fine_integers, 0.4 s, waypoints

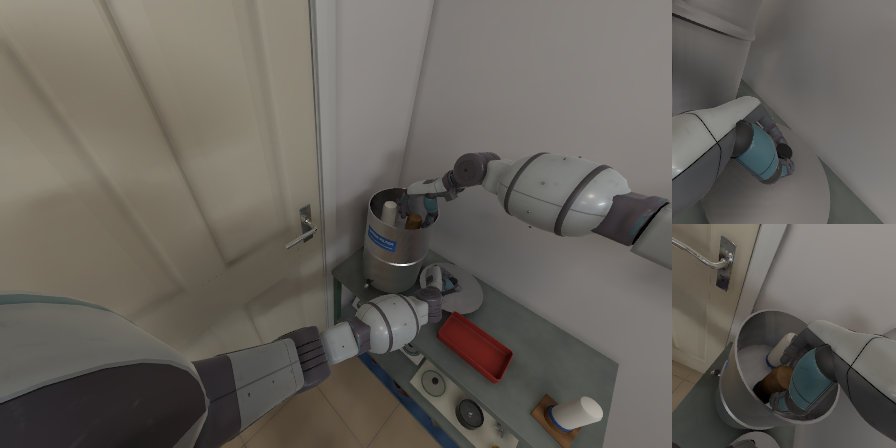R 772 49 326, -1 -1 -100, 44 90 -1, 56, tips 22 20 153, 30 96 155, 6 96 155. L 809 -150 42, 52 -67 -54, -79 -61 0, 11, tips 21 -36 153, 23 -80 154, 9 -56 78. Base. Camera 102 34 856, 68 30 -67, 41 -91 0
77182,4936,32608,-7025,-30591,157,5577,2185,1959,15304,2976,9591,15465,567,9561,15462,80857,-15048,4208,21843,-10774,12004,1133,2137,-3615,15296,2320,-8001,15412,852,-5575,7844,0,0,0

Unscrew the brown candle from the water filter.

77100,5119,32608,-14244,-28066,35,5579,2196,1911,15300,2972,9582,15468,570,9567,15458,80987,-15054,4202,21864,-10794,12011,0,2282,-6511,14300,2809,-5202,14389,853,-5579,7838,7,0,-2
